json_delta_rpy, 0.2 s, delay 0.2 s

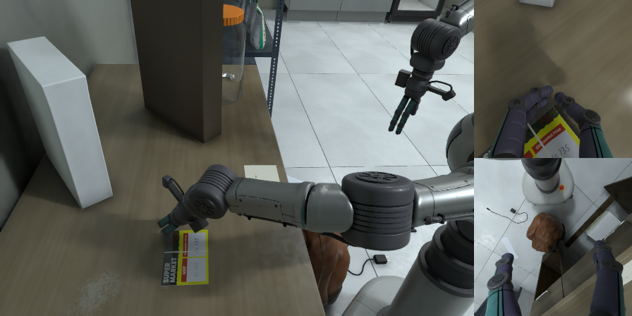R 218 26 142, 0 0 -100, 0 100 0, 83, tips 0 -50 96, 8 49 97, -8 49 97. L 431 499 26, 59 10 -80, 4 -99 -9, 4, tips 0 7 96, 8 -6 96, -8 -11 99. Camera 53 757 531, 52 -60 -61, -74 -67 4

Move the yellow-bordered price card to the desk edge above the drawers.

{"left": {"position": {"x": -3.2, "y": 0.9, "z": 2.0}, "rotation": {"roll": 2.1, "pitch": 0.7, "yaw": -6.1}, "grip": 0.00}}
